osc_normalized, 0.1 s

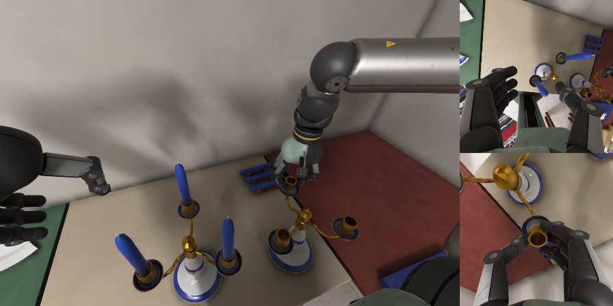R 413 -309 209, 0 1 -100, 52 86 1, 24, tips 0 -19 144, 23 15 146, 0 23 147, -23 12 144. L 350 120 402, 32 -13 -94, 9 -98 17, 64, tips 0 42 145, 23 -40 147, 0 -40 147, -23 -40 147. Base. Camera 132 -29 621, 71 -25 -66, -34 -94 0

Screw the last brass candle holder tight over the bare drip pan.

[-0.004, 0.001, 0.000, 0.001, 0.003, -0.326, 0.86, 0.000, -0.044, 0.019, 0.000, 0.013, 0.000, 0.000, 0.042, 0.013, 0.000, 0.000, 0.000, 0.000, 0.000, 0.000, 0.000, 0.000, 0.000, -0.02, 0.000, 0.000, 0.000, 0.000, 0.000, 0.000, 0.000, 0.000, 0.000, 0.000, 0.000, 0.000, 0.000, 0.000, 0.000]
